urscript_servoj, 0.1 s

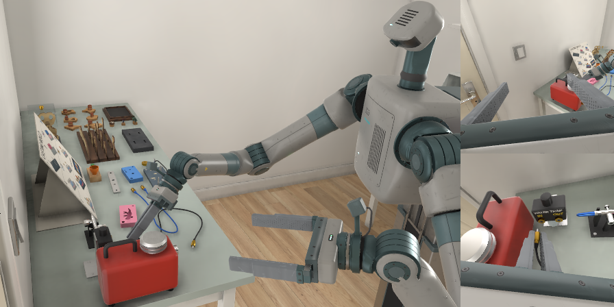R joints 46 15 -46 84 -138 57 33, 787 16 96, 56 52 -65, 32 -85 -41, 12. L joints -7 42 40 138 -104 60 -3, 517 409 369, 90 -40 -16, -39 -92 4, 128. Torso joints 750. Base. Camera 628 1070 847, -9 -91 -41, -100 8 6
servoj([0.7997, 0.2687, -0.7995, 1.4667, -2.4161, 1.0020, 0.5764]) # right
rq_move(230) # right
servoj([-0.1257, 0.7360, 0.7037, 2.4075, -1.8140, 1.0466, -0.0572]) # left
rq_move(0) # left
set_torso([0.750])
set_base([0.000, 0.000, 0.0000])

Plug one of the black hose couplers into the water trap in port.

servoj([0.7970, 0.2616, -0.7995, 1.4491, -2.4231, 0.9875, 0.5743]) # right
rq_move(254) # right
